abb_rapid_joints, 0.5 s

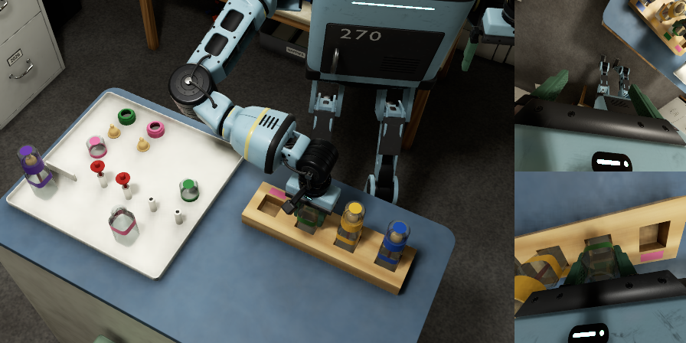R joints 84 32 -85 102 68 -87 91, 446 -127 850, 0 -1 -100, -36 -93 0, 48. L joints 132 53 -71 134 127 -105 89, 273 207 1197, 0 0 -100, 0 -100 0, 110. Torso joints 470. Base. Camera 1186 -163 2019, -59 -7 -81, -12 99 0
T_ROB_R: MoveAbsJ [83.6,31.9,-84.9,101.6,67.9,-86.6,90.7], vmax, fine, tool0;
T_ROB_R: g_MoveTo 47.6;
T_ROB_L: MoveAbsJ [131.5,52.5,-71.4,133.8,127.0,-104.8,88.7], vmax, fine, tool0;
T_ROB_L: g_MoveTo 110.0;
Set_torso [470.2];
Set_base [0.0,0.0,0.0];

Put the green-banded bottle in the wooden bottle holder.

T_ROB_R: MoveAbsJ [83.6,32.0,-85.0,101.7,67.8,-86.4,90.6], vmax, fine, tool0;
T_ROB_R: g_MoveTo 61.6;
